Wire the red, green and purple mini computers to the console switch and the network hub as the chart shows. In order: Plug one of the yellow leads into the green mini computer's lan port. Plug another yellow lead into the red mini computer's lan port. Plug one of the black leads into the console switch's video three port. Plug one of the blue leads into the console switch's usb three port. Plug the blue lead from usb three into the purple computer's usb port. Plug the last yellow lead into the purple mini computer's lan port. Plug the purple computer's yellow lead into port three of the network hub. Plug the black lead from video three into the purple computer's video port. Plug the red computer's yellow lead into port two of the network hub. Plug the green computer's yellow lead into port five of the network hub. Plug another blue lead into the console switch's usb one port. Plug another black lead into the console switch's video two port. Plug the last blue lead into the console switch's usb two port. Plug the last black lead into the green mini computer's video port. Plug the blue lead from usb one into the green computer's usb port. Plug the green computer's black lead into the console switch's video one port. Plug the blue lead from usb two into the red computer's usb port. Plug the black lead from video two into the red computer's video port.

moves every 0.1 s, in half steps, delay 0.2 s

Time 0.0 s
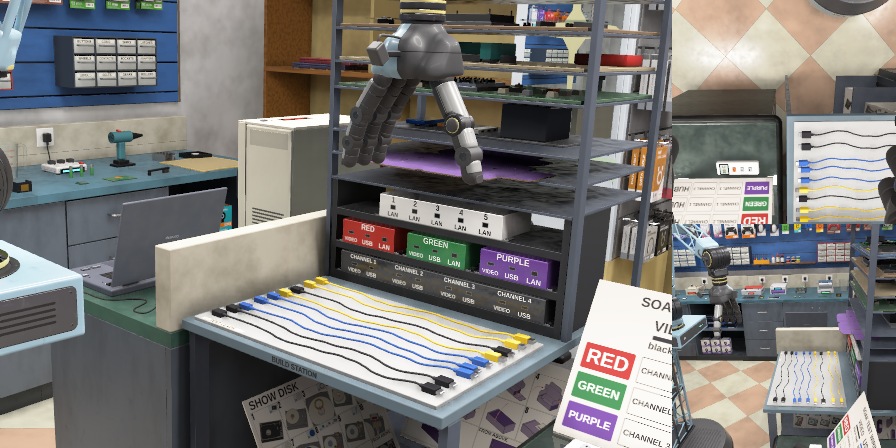C513 R524541517500600500428500570152t500408676i530590678m500590678r470590678e418431495

hold
B505500500
B517500500
B533500500
B546500500
B554500500
B555500500
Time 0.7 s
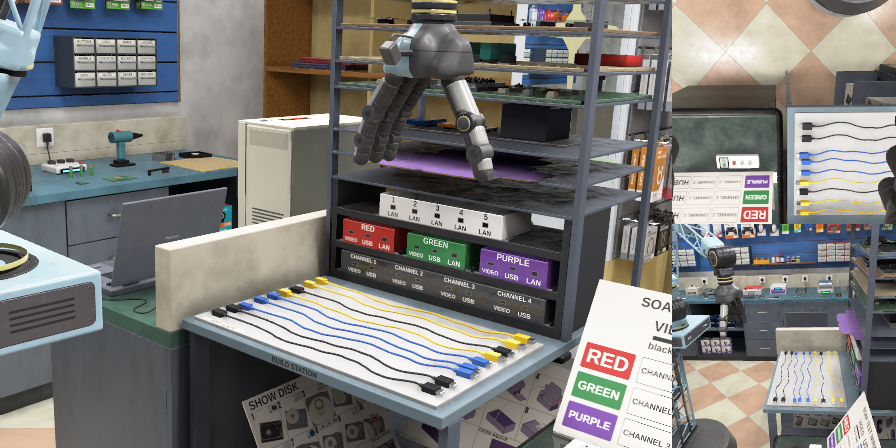C513 R533541525500600500428500570152t500408676i530590678m500590678r470590678e427431503

B551500500
B540500500
B526500500
hold
hold
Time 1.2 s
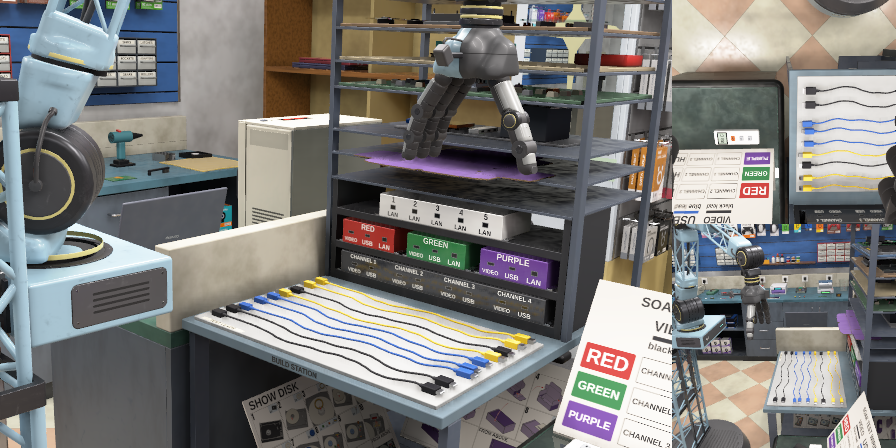C513 R548541541500600500428500570152t500408676i530590678m500590678r470590678e441431518

hold
hold
hold
hold
hold
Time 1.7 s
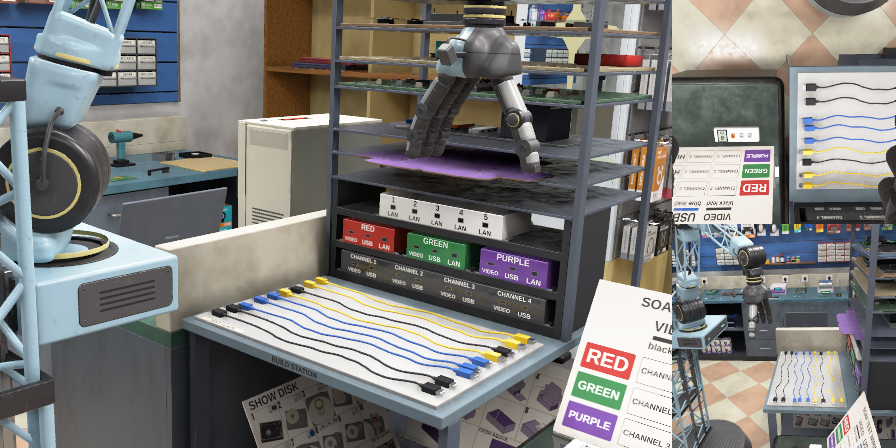C513 R549541542500600500428500570152t500408676i530590678m500590678r470590678e443431520

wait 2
Ri500504498r500504498
Ri500515493r500515493
Ri500522489r500522489
Ri500523487r500523487
Ri500518488r500518488
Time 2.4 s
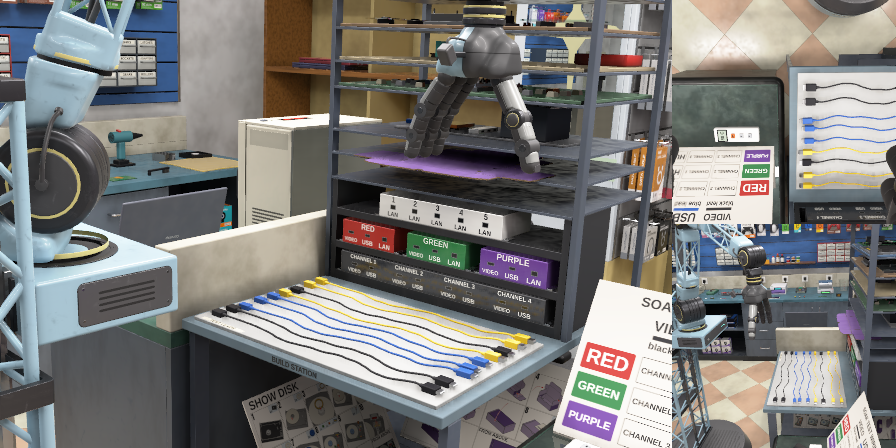C513 R549541542500600500428500570152t500408676i530598675m500590678r470598675e443431520

Ri500511491r500511491
Ri500508493r500508493
Ri500505496r500505496
R499500502t500501500i500506494m500499500r500506494
R502500524497500497500t500505500m500496500
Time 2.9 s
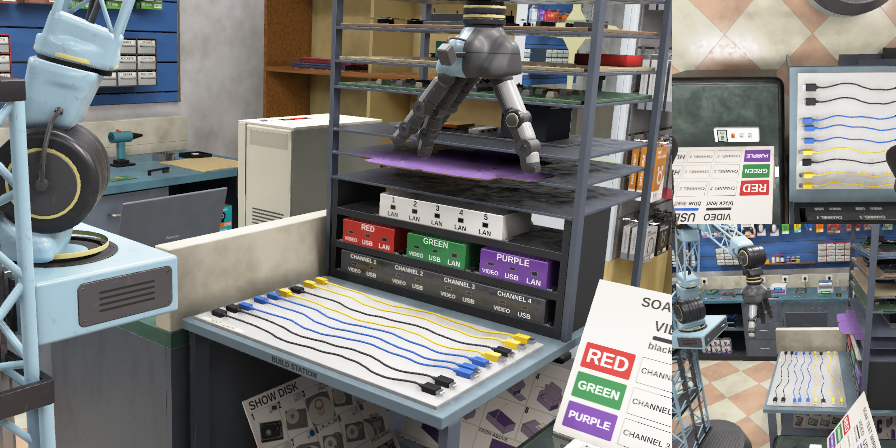C513 R549541542500600500428500570152t500407676i530619662m500590678r470618662e443431520

R504502551495502492500t500508500i500503497m500492500r500503497
R507504578496504488500t500510500m500490500
R507504593498508484500t500511500m500490500
R510508598502512484500t500509499m500490499
R511514600508514484500t500508499m500490499
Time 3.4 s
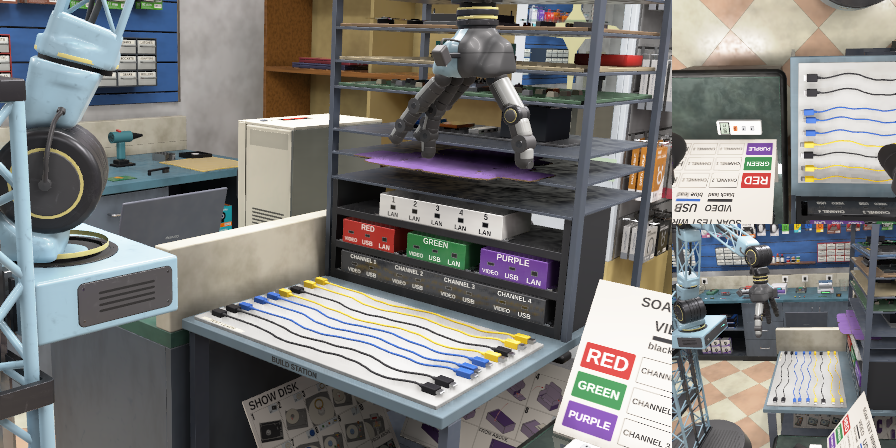C513 R550541553506600497430506571141t500416676i530625656m500580679r470625656e443431524

R515518600514516486500t500506499m500490499
R516518598518516487500t500506500m500489500
R513516595519516490500t500507500m500489500
R509514589519514494500t500508500m500488500
R509516576518510498500t500509500m500488500
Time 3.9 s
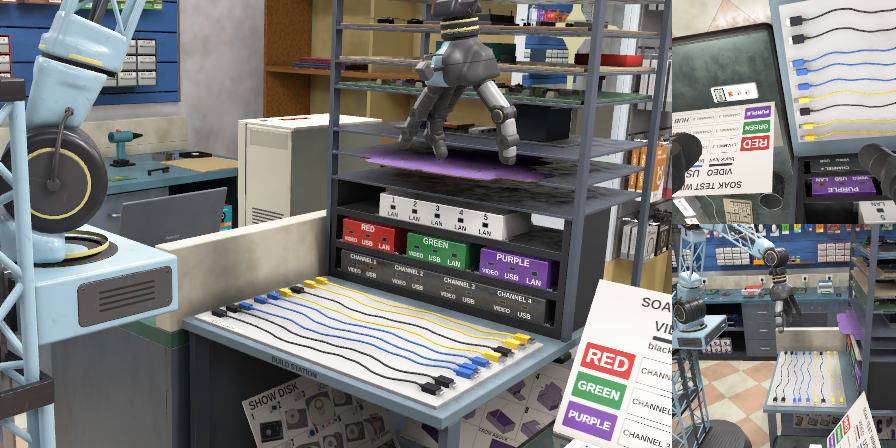C513 R554545579518598504442507581115t500427676i530625657m500565678r470625657e446433530

R510520564515506499500t500509500m500488500
R507516539t500509500m500488497
R502506516t500509500m500488492
Rt500509500m500489487
Rt500509500m500490485
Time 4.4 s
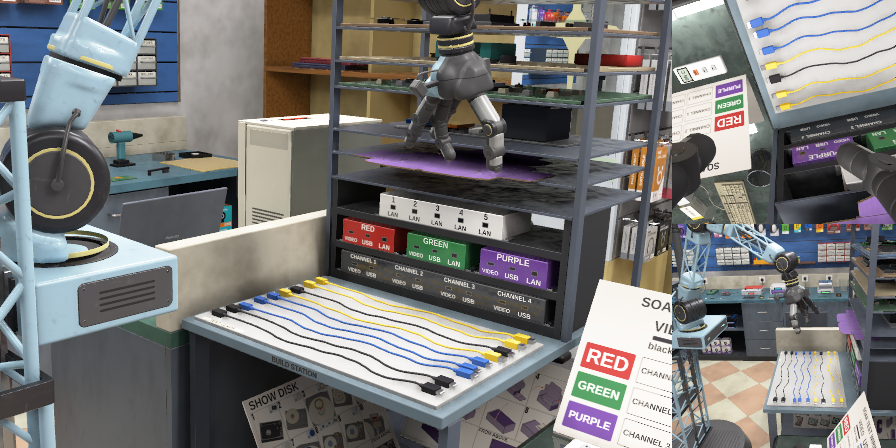C513 R556549596520597513448499585085t500438676i530625657m500547676r470625657e450435534

Rt500509500m500490490
Rt500510496m500490495
Rt500511491m500489499
Rt500512486m500494499
Rt500511485m500494500
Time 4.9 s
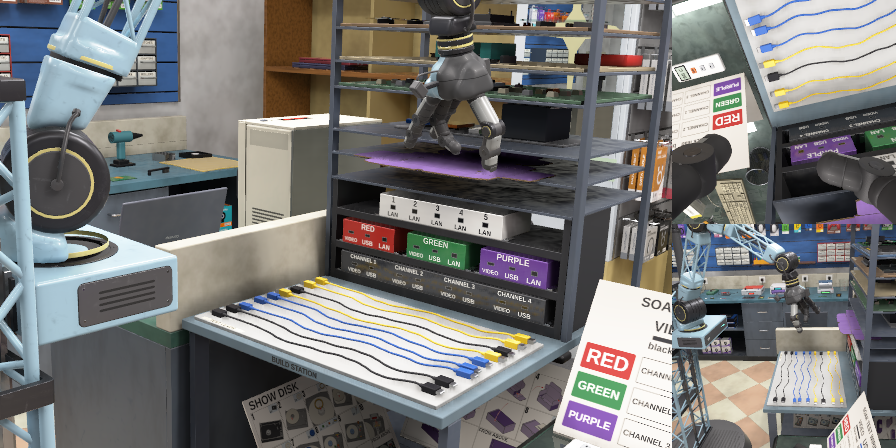C513 R556549596520597514447499585059t500449676i530625657m500532661r470625657e450435534

Rt500510489m500496499
Rt500508494
Rt500507499m500498500
Rt500506500
Rt500505501
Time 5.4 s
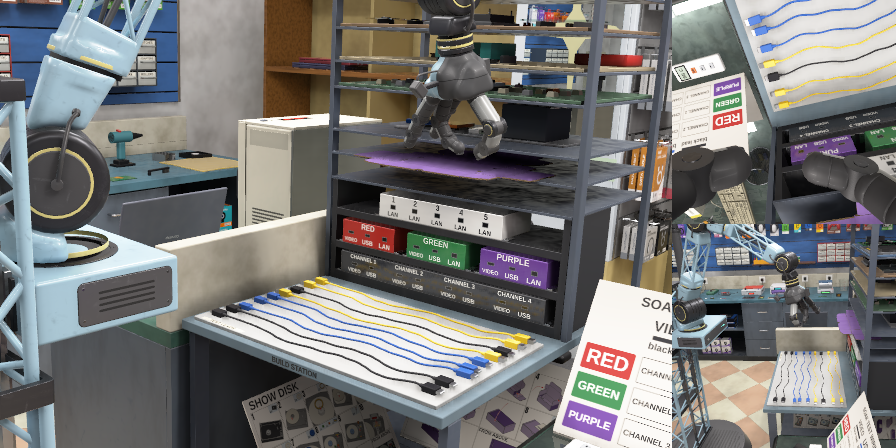C513 R556549596520597514447499585031t500468657i530625657m500522660r470625657e450435534

R503504508502502501500t500501500
R507514520502504501500t500503499i500498502m500495498r500498502
R510522530506510502500t500501500i500500501m500500499r500500501
R511522528509520504500t500504500m500501500
R509514521514528503500t500503499i500498502m500497499r500498502
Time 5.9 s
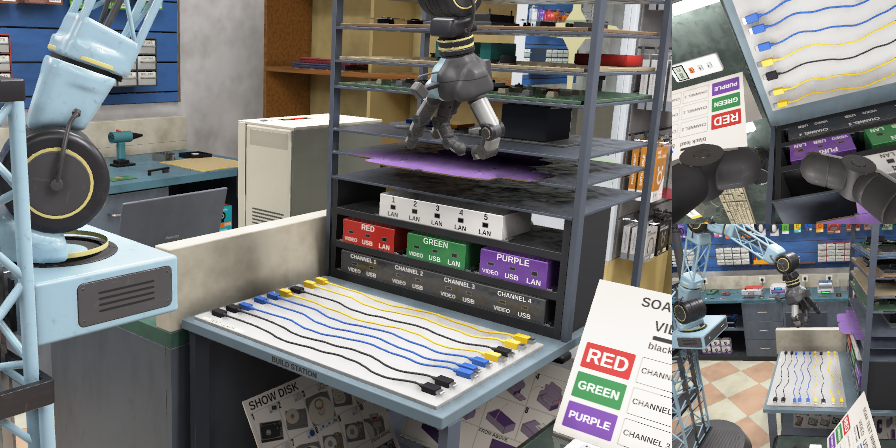C513 R557551598520597515449497586024t500473657i530624657m500520659r470624657e453437535

R505514515514532503500t500501500i500499500m500501501r500499500
R504516512516534504500t500501501i500501499r500501499
R504518512516534502500t500501501
R503518508516532502500
R500520506515532501500
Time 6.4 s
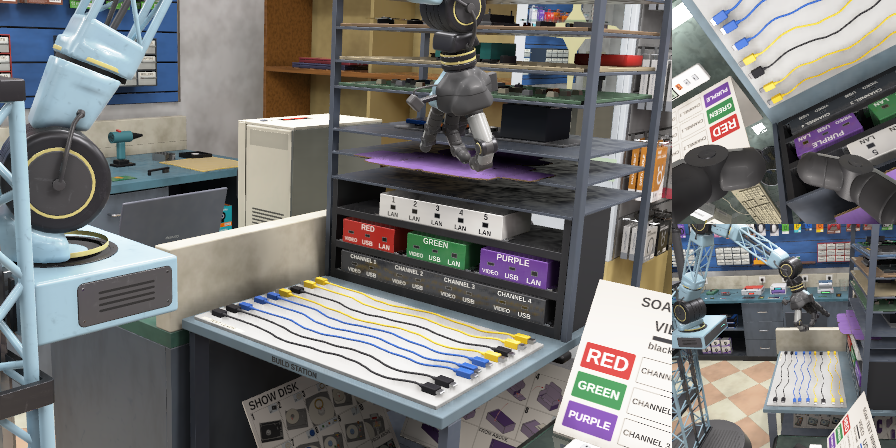C513 R559556603521596521474485595022t500475658i530621660m500520660r470621660e455438537

R500522504515534501500
R500524504515534501500
R499526502516532502500
R497528501517532500500i500502498r500502498
R497530501515534499500
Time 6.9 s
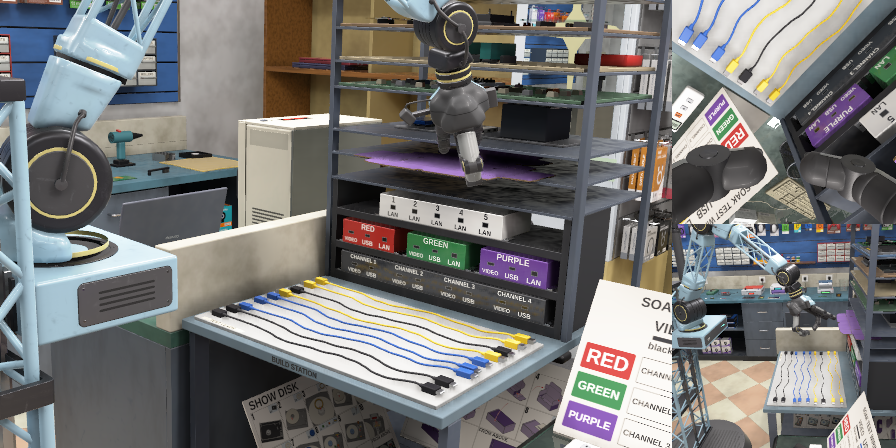C513 R559561605527593526504472596022t500476658i530623658m500521660r470623659e454438539

R497530501515534499500
R499532502515532499500
R498534499515532499500i500503497r500503497
R496536499515532499500
R498536499516534498500
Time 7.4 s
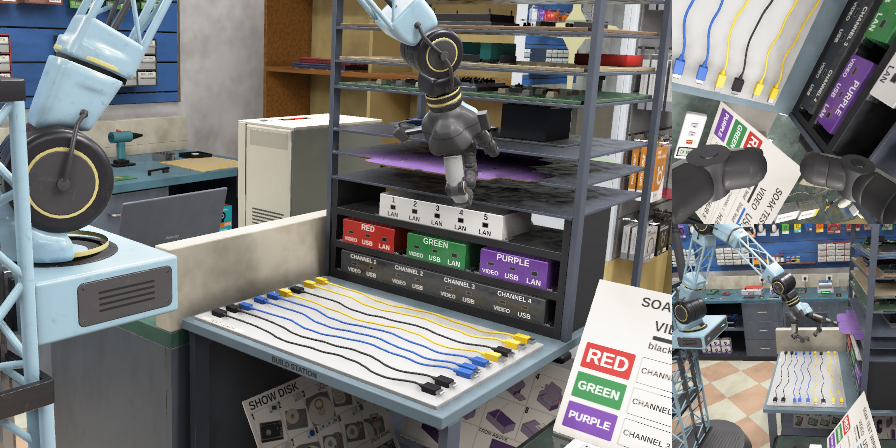C513 R559569605534589530530460587022t500476658i530623659m500521660r470623659e454438540

R498538499516534498500
R497538501516532498500
R498538499516532498500
R498540499516532498500
R498542499518532498500
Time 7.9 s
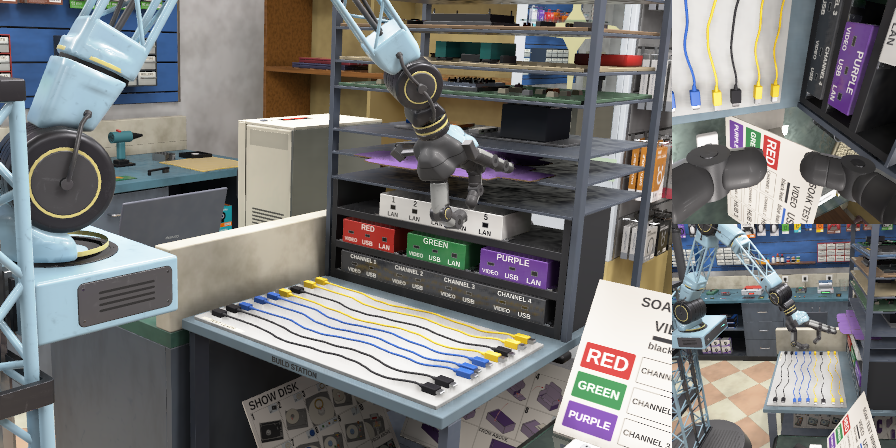C513 R559579605545584530555447565022t500476658i530622659m500521660r470622659e456440545

R497542501518532498500
R500540500516534498500
R499540502516532498500
R499542502516532498500
R503542499518532498500
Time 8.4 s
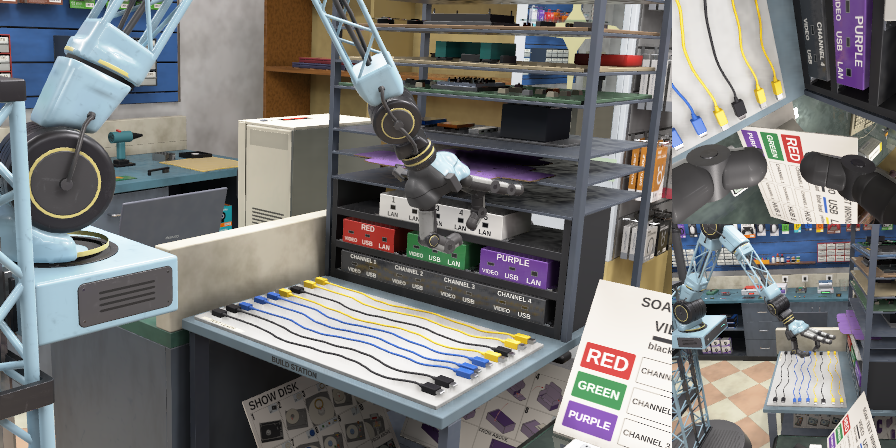C513 R559590605555579528570438537022t500476658i530622659m500521660r470622659e462444548

R501534503513526499500
R499518502507514498500
hold
hold
hold
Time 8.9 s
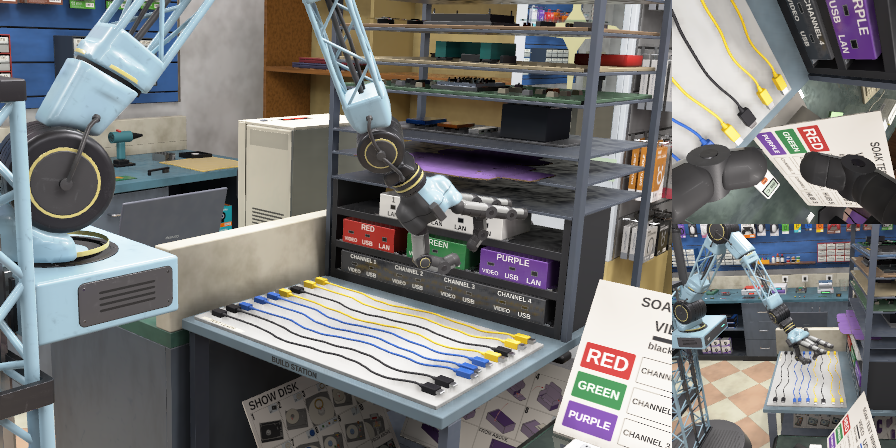C513 R559598606561575524574435515022t500476658i530622659m500521660r470622659e468448551

R503518503507512498500
R503534503513526499500
R505544504518532498500e539532515
R503540508518532498500e539534515
R504538506518532498500
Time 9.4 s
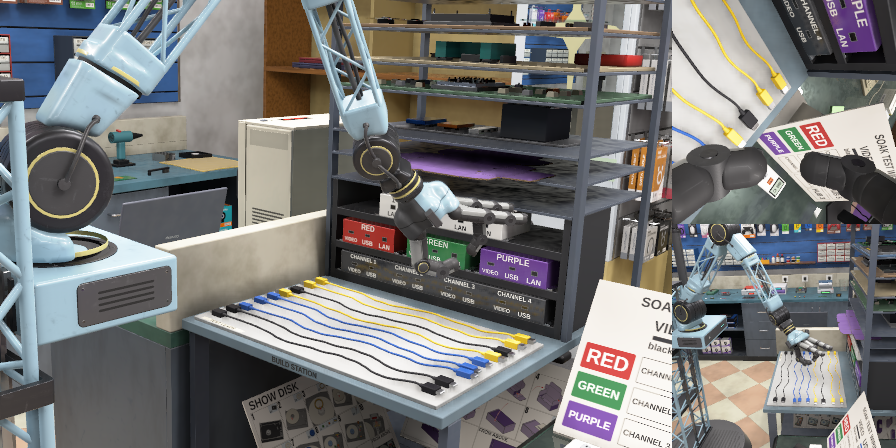C513 R560601606564574522575434505022t500476658i530622659m500521660r470622659e471451552

R508538507518532498500
R509538510518532498500
R508536507518532498500
R507534509518532498500
R510532512519532496500
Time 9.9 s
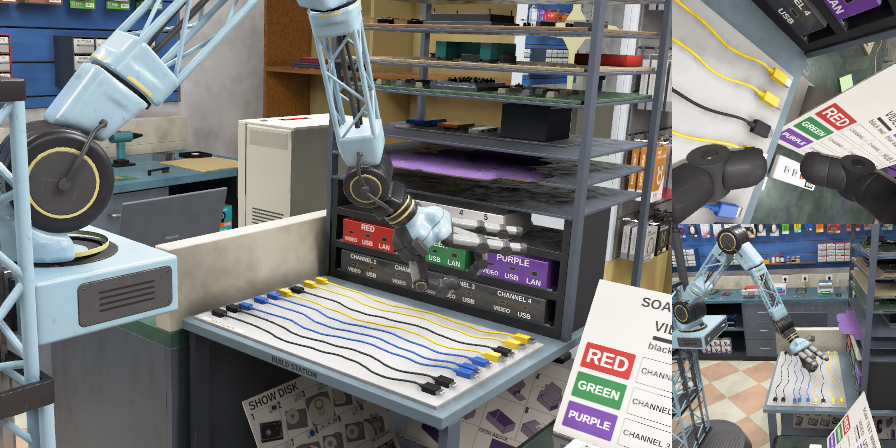C513 R562612608570570513570436469022t500476658i530622659m500521660r470622659e481462558

R512532513516532498500
R512532513518532498500
R514528514518532498500
R516528515518532498500
R515526516517532500500
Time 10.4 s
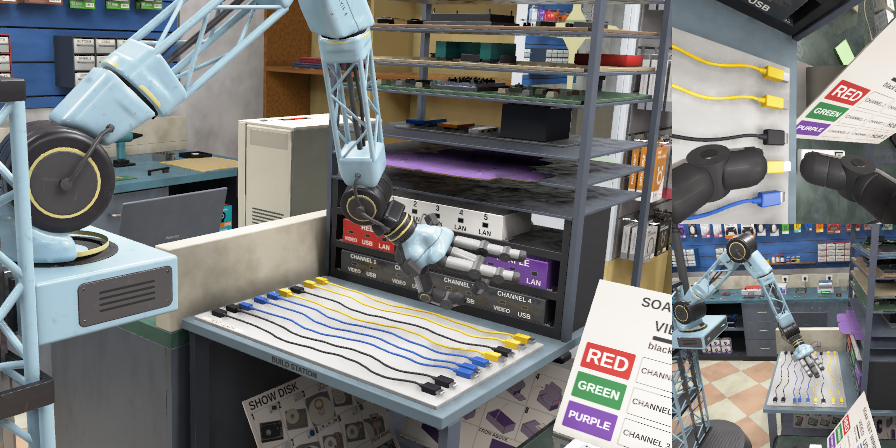C513 R565621611574568503556443440022t500476658i530622659m500521660r470622659e488471565

R516522519517532500500
R518520520517532500500
R520518520518532498500
R522516521518532498500
R521516523517532500500
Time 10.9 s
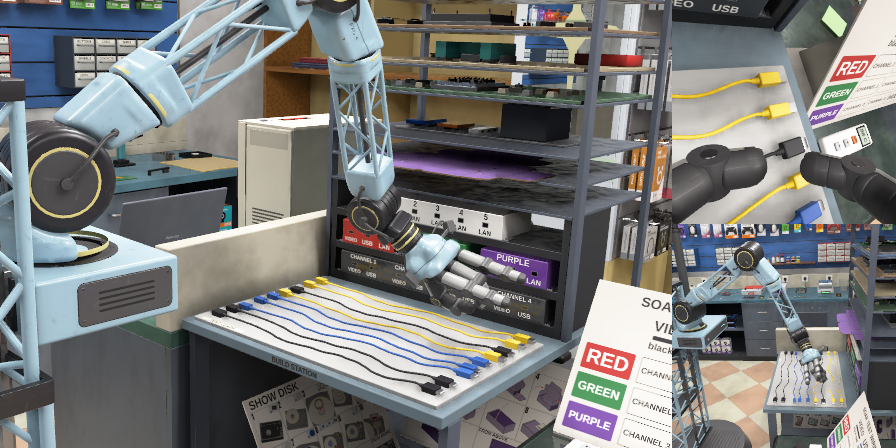C513 R569627615573568492534454418022t500476658i530622659m500521660r470622659e492480571

R523514524517532500500e521534508
R523512524517532500500
R526508523517532500500
R524508526517530500500
R525506524515530499500
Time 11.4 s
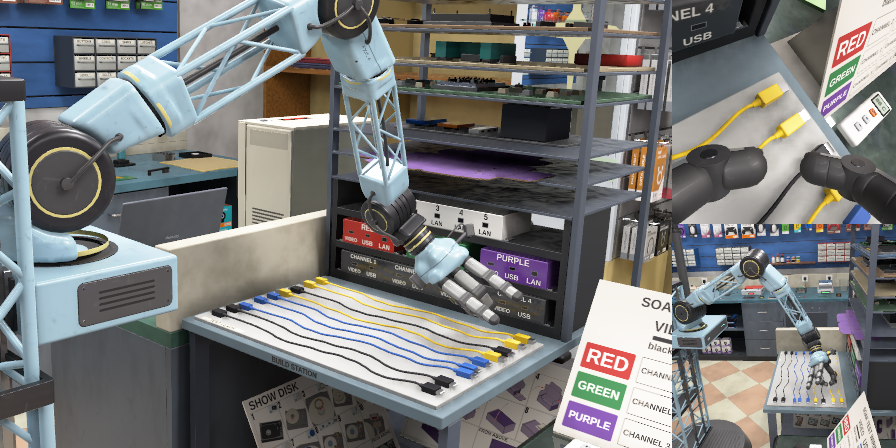C513 R575630621569570482508468405022t500476658i530622659m500521660r470622659e497489573

R524506522515530501500
R522504521515528501500
R519508518513524501500
R514514514509516499500
R511520511504508500500
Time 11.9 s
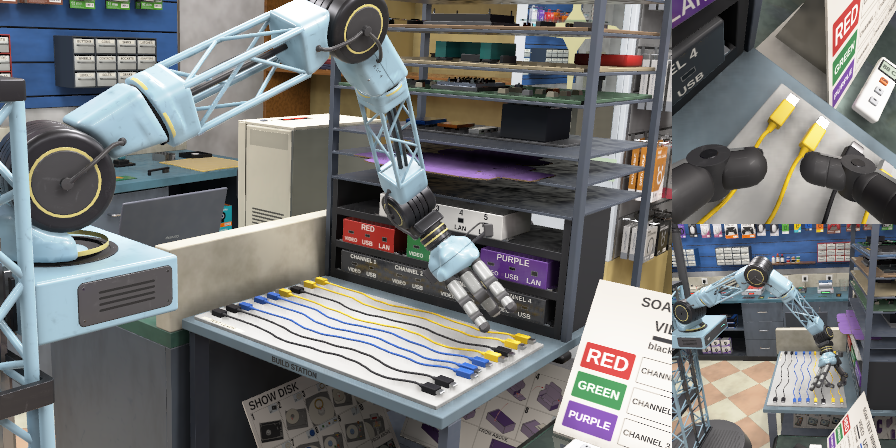C513 R581632627562574474482481403022t500476658i530622659m500521660r470622659e500498576

R506514507
R503504503500502500500
hold
hold
R506508496
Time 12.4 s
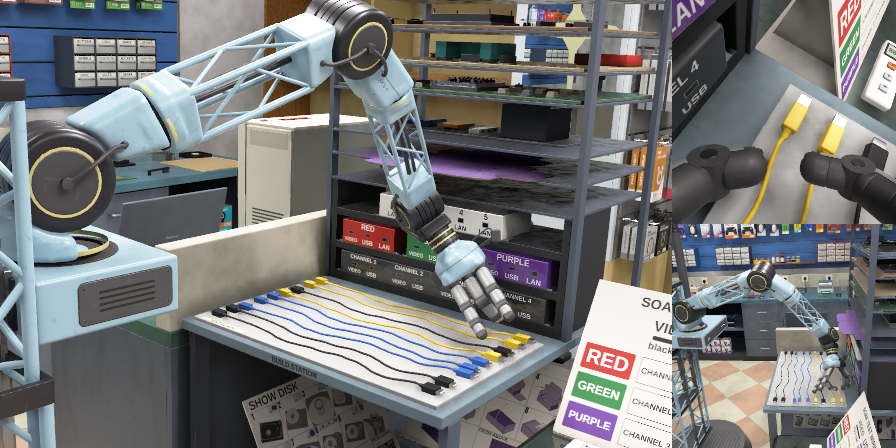C513 R584635629560575472475484405022t500476658i530622659m500521660r470622659e501502577

R514518492
R517522489
R517522489
R512522492
R506524496
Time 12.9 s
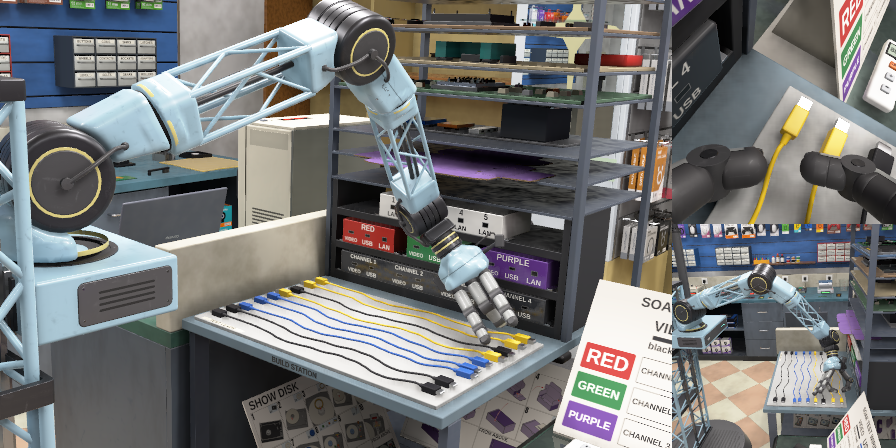C513 R586638627560574472475484405022t500476658i530622659m500521660r470622659e503504577

R503518499
R501514498r500502498
Rr500504496
R501508498r500501499
Rt500504500i500502498m500497500r500499500
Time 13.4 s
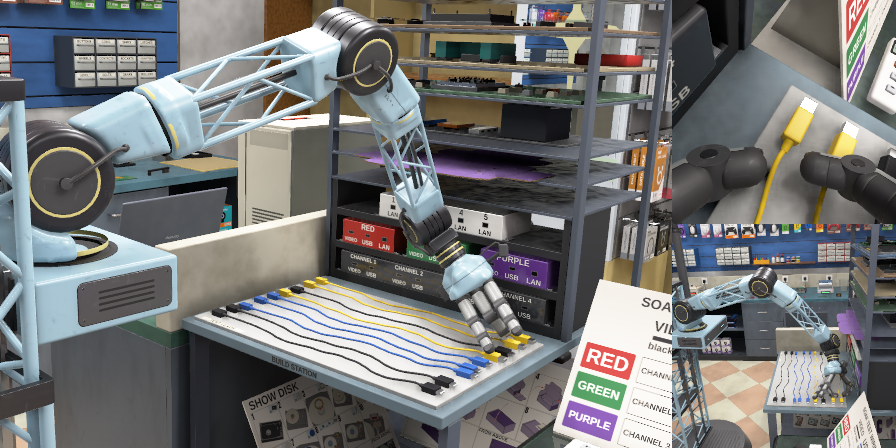C513 R587642626560574471475483405022t500476658i530622659m500521660r470625656e504508578

Rt500505500m500495500
hold
Rt500504500i500503497m500495500
Rt500503500m500495500
Rt500503500m500495500
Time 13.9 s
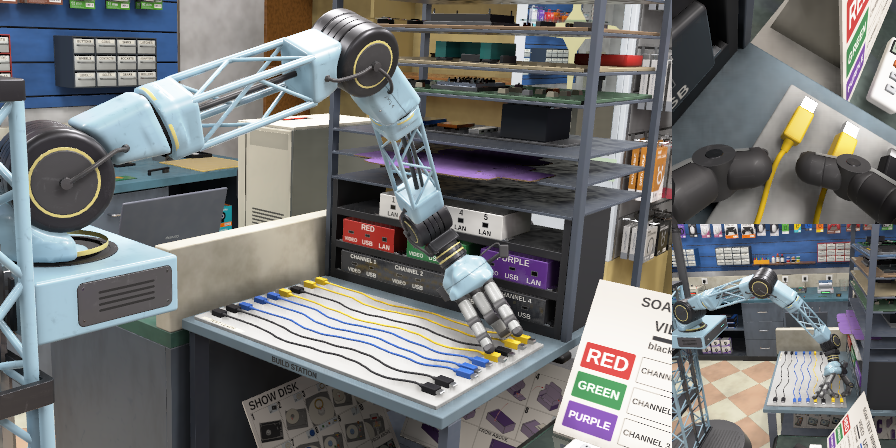C513 R587642626560575470475482405014t500480658i530621660m500517660r470625657e504509578

Rt500503500m500495500
Rt500504500m500495500
Rt500504500m500495500
Rt500504500m500495500
R501504498t500504500m500495500
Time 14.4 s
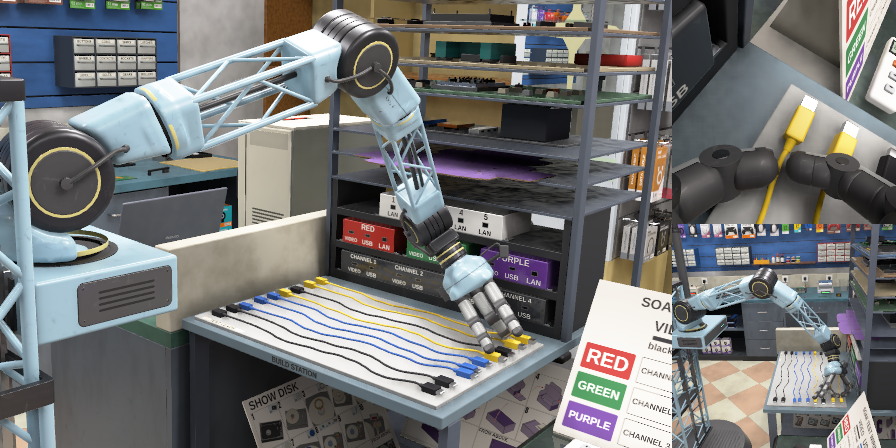C513 R587643626560575470475482405002t500485658i530621660m500510660r470624657e504509578

R501498498t500505500m500495500
R498492499
R493488502503500499500t500506499
R486486503494500500500t500503497m500494496r500502498
R477486509481500504500t500506495i500500499m500488493r500501500
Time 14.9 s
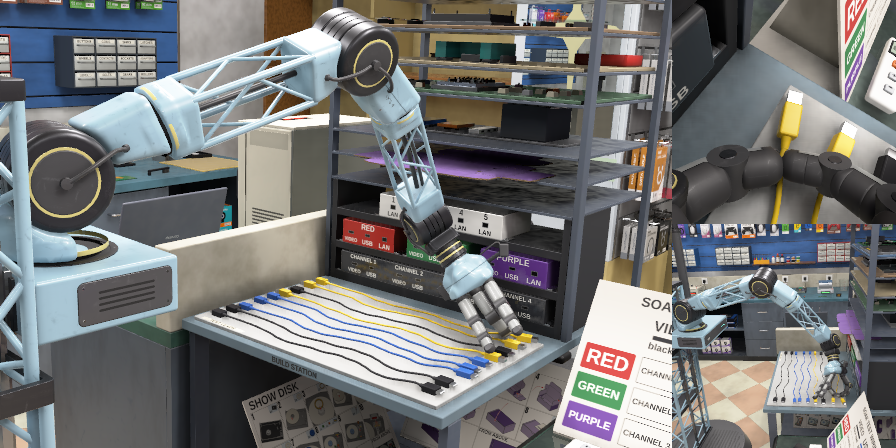C513 R587641626560575471475482405000t500488660i530621660m500507662r470622660e504507577

R470492510479500505500t500509493i500496503m500484489r500497503
R469500509485502505500t500511493i500493505m500482489r500493505
R472508506493502502500t500510494i500494505m500485491r500492506
R479514505t500507496i500496503m500489494r500492506
R486514503498500499500t500505496i500501500m500491494r500497502
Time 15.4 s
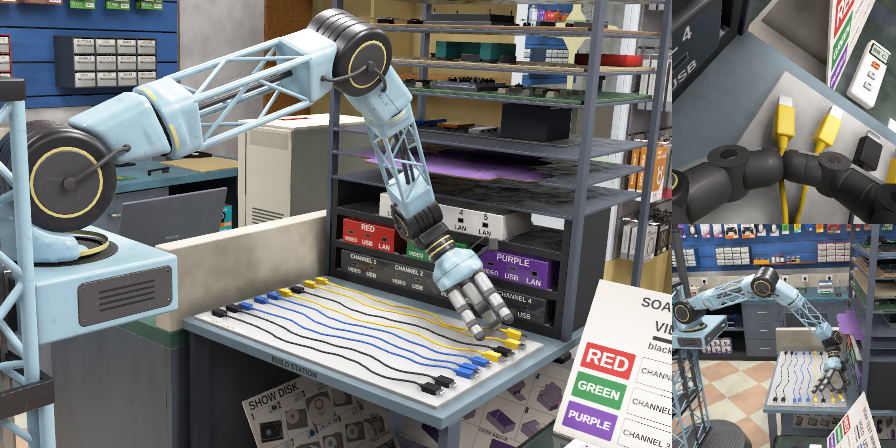C513 R581640628557572461475470408000t500488659i530612668m500506662r470616664e501509582

Rt500498498i500506495m500501497r500504497
Rt500490500i500510492m500511498r500511492
Rt500488499m500515499r500512490
Rt500487500m500514500r500509492
Rt500489500i500507495
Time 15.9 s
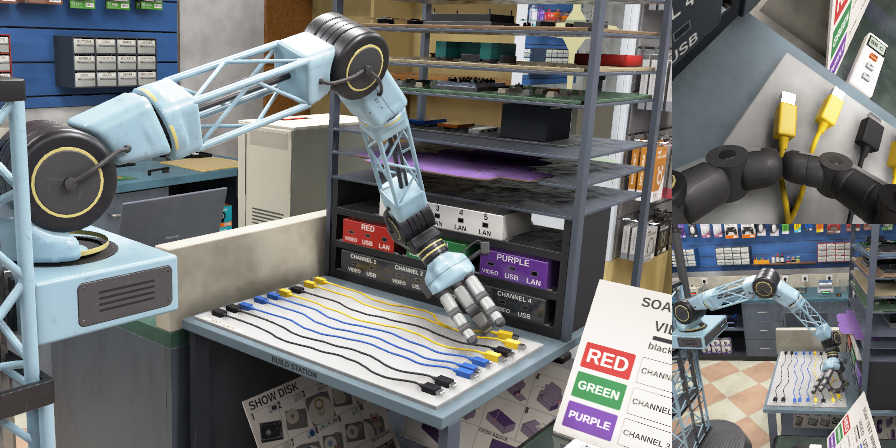C513 R578642628558572460475469408000t500487658i530612668m500508660r470615665e501510584

Rt500491501m500503500
Rt500492501i500505496
Rt500493502i500506495
hold
R501500503
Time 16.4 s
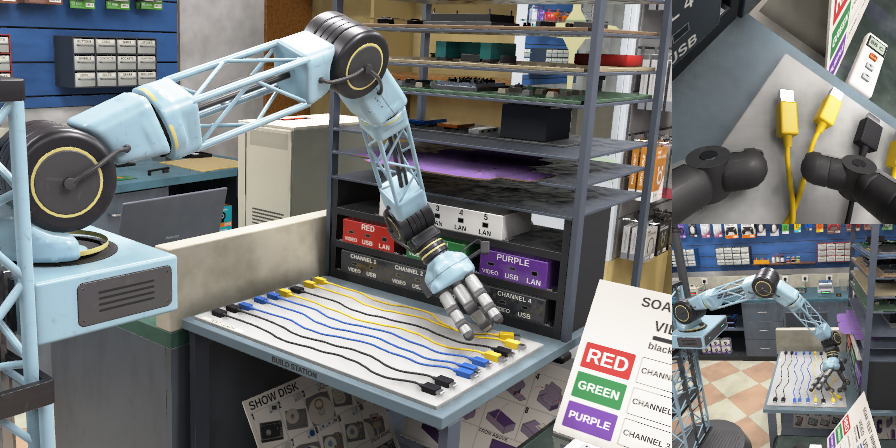C513 R578641628558572461475470408023t500476656i530621660m500522660r470624657e501509583

R501494503t500495503
R499488504503500499500
R496484505511498498500t500500501
R495484507519498496500t500504500
R495486507521498495500t500505499
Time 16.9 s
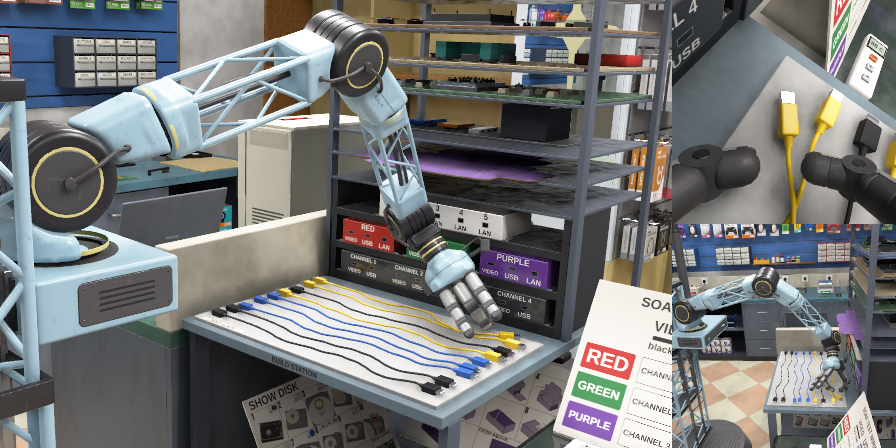C513 R578639629558572462475471407028t500471659i530624658m500522660r470624657e500506582

R495490509517498496500
hold
hold
hold
hold
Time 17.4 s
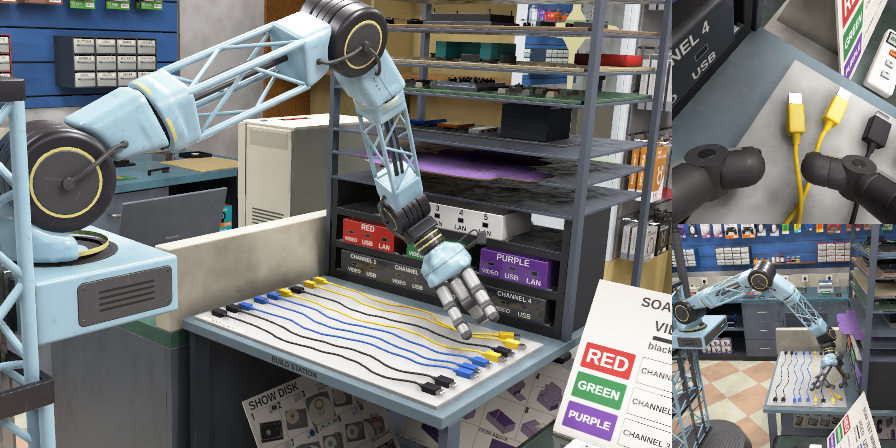C513 R577637631561574473476484404023t500475658i530624658m500522660r470624657e500501579

R505506491500510500500
R513514483500520500500
R516518480500524500500
R513516482500522500500
R511516487500514500500
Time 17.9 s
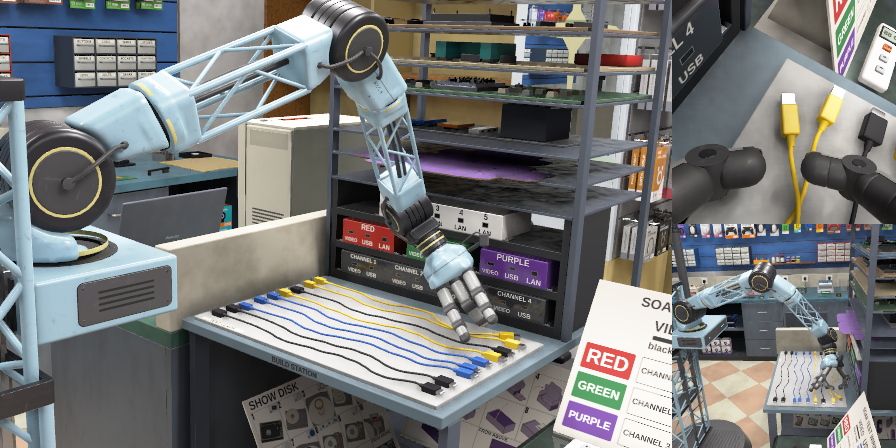C513 R579639628558575467468484407023t500475658i530624658m500522660r470624657e501505580

R514518492
R511516494
R510510495
R513508494
R514508492
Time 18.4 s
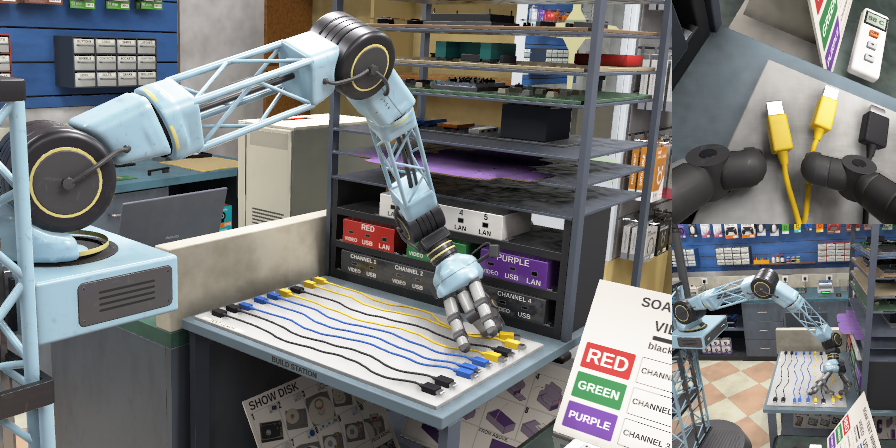C513 R581643626555575463460484410022t500476657i530624658m500522660r470624657e503510580

Rt500499502
Rt500500502m500497500
R504506495t500501502m500495500
Rt500502502
Rt500502502m500495500
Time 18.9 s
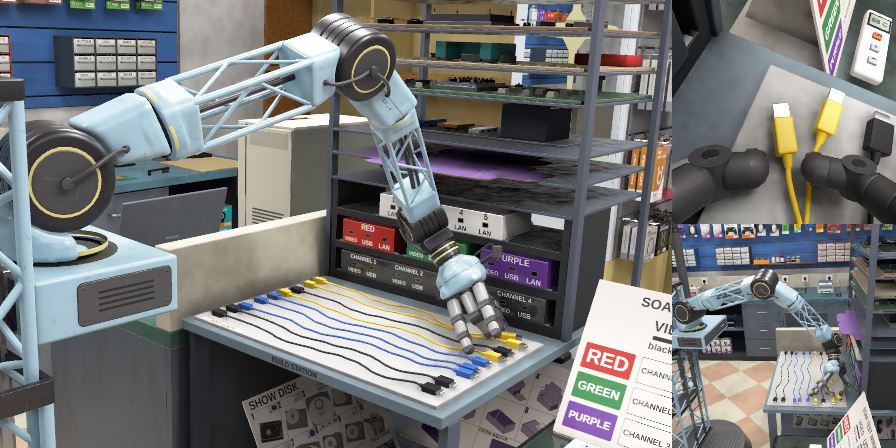C513 R583643626555575463460485409019t500478656i530624658m500521660r470624657e503510580

Rt500502501m500495500
Rt500503501m500495500
Rt500503501m500495500
Rt500503501m500495500
Rt500500501m500499500
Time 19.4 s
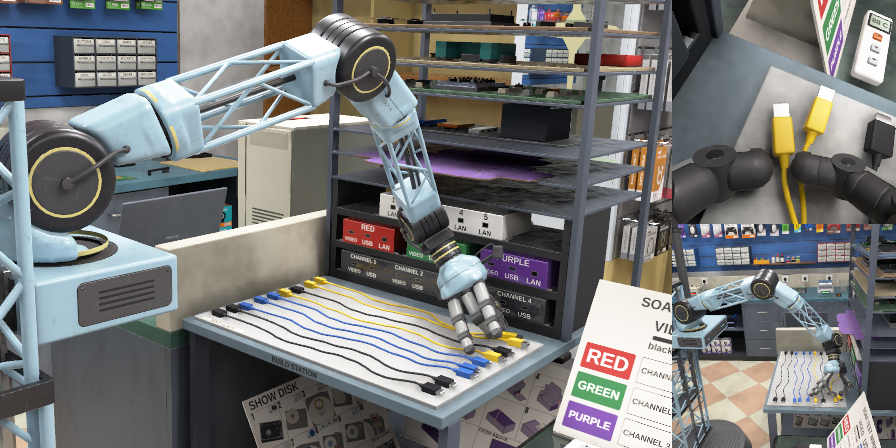C513 R583643626555575463460485410009t500481657i530624658m500514660r470624657e504510580

Rt500501500i500499500m500496498r500498502
Ri500497503r500496504
Ri500495504r500495505
Ri500497502r500493506
Ri500497502r500493506
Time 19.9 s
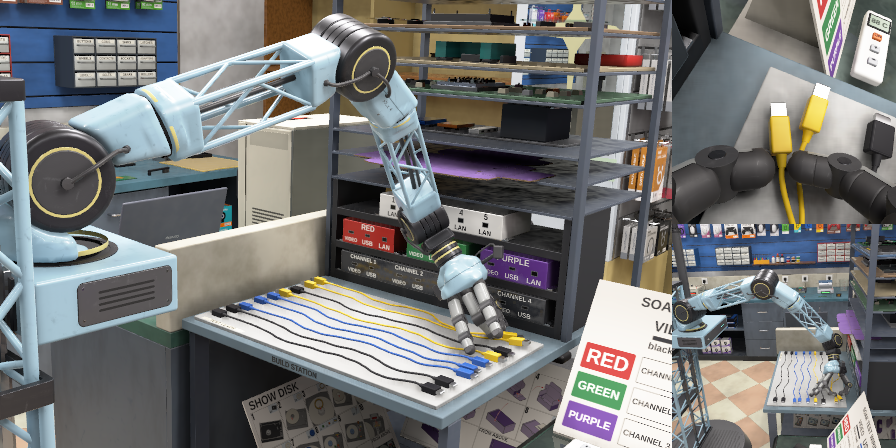C513 R583643626555575463460485410008t500482657i530620661m500513661r470622659e504510580

Ri500495504r500496503
R501504496i500494505r500497502
R501502498500500500500r500499500
Ri500498501m500497498r500505496
R500502500t500498501i500504496m500502499r500504497
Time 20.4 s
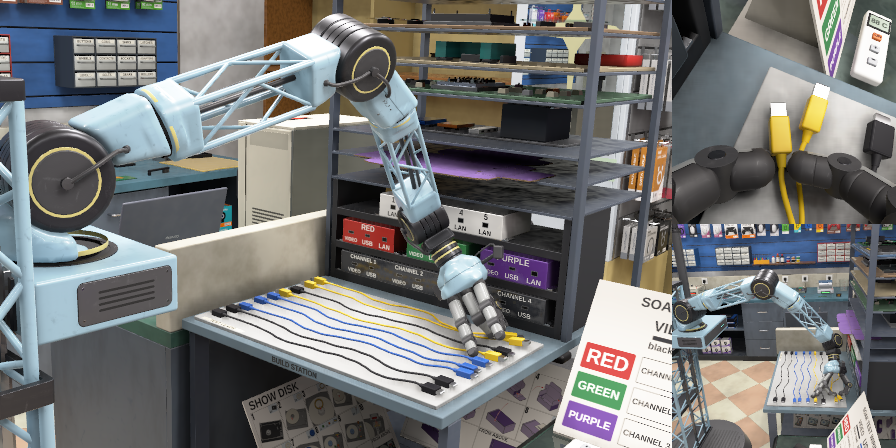C513 R583643626555575463460485410008t500481657i530614666m500513661r470614666e504510580

Rt500496501i500508493m500507500r500508493
Rt500495501i500512490m500509500r500506495
Rt500494501m500508500
Rt500494501r500505496
Rt500494502m500503500r500505496
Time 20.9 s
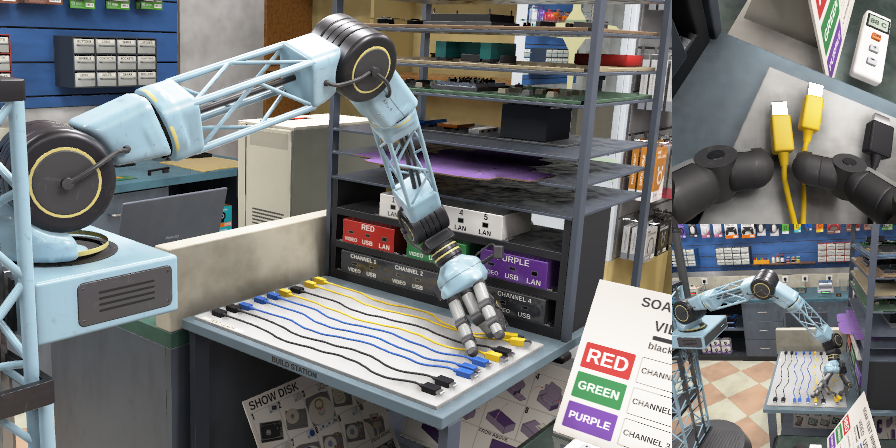C513 R583643625555575463460485410014t500481657i530619661m500517660r470617663e504510580

Rt500494502m500501500r500505496
R499498502
R497490503r500503497
R491480507t500496502
R486470510t500500501r500501499
